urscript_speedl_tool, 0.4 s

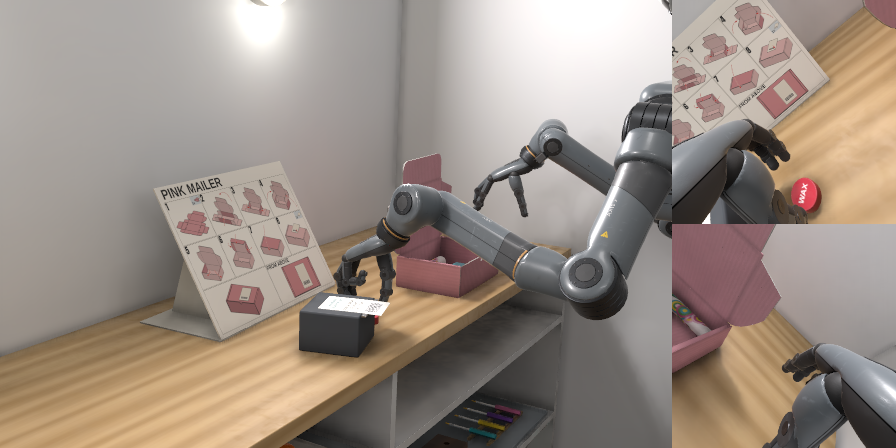R 422 432 2123, -3 100 2, -92 -4 40, 96, tips 17 -13 122, 29 106 123, 6 107 125, -18 107 121. L 71 502 1603, 0 100 0, 85 0 -52, 56, tips 17 -11 124, 27 -83 125, 6 -83 124, -13 -40 67. Base. Camera 1406, 0 22 98, 100 -2 0

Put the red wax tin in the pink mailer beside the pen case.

speedl(in_tool([0.000, 0.000, 0.000, 0.00, 0.00, 0.00]), a=5) # right
rq_move(0) # right
set_thumb([0.000, 0.000, 0.000]) # right
set_index([0.000, 0.000, 0.000]) # right
set_middle([0.000, 0.000, 0.000]) # right
set_ring([0.000, 0.000, 0.000]) # right
speedl(in_tool([0.001, 0.002, 0.086, 0.00, 0.00, 0.00]), a=5) # left
rq_move(106) # left
set_thumb([0.000, 0.000, 0.000]) # left
set_index([0.000, 0.000, 0.000]) # left
set_middle([0.000, 0.000, 0.000]) # left
set_ring([0.000, 0.000, 0.000]) # left
set_base([0.000, 0.000, 0.000])
